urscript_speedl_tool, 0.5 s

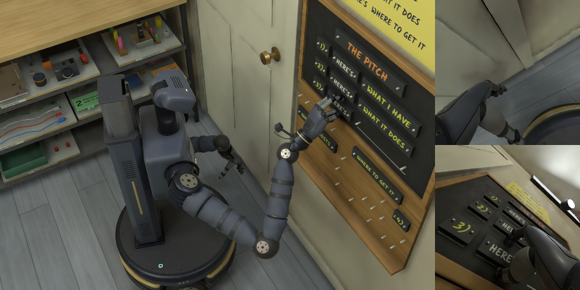R 320 1186 1242, 89 -1 46, -1 -100 -1, 56, tips 15 10 125, 24 81 126, 6 81 126, -10 42 58, -22 41 53. L -46 1874 1540, -29 94 -18, -79 -35 -51, 96, tips 15 12 123, 21 -106 124, 4 -106 125, -13 -107 122, -28 -104 102. Base. Camera 2207, -4 73 68, 100 6 0

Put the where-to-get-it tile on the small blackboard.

speedl(in_tool([0.001, 0.000, -0.010, 0.00, 0.00, 0.00]), a=5) # right
rq_move(89) # right
set_thumb([0.000, 0.002, 0.000]) # right
set_index([0.000, 0.000, 0.000]) # right
set_middle([0.000, 0.000, 0.000]) # right
set_ring([0.000, 0.000, 0.011]) # right
set_little([0.000, -0.001, 0.007]) # right
speedl(in_tool([0.000, 0.000, 0.000, 0.00, 0.00, 0.00]), a=5) # left
rq_move(0) # left
set_thumb([0.000, 0.000, 0.000]) # left
set_index([0.000, 0.000, 0.000]) # left
set_middle([0.000, 0.000, 0.000]) # left
set_ring([0.000, 0.000, 0.000]) # left
set_little([0.000, 0.000, 0.000]) # left
set_base([0.000, 0.000, 0.000])
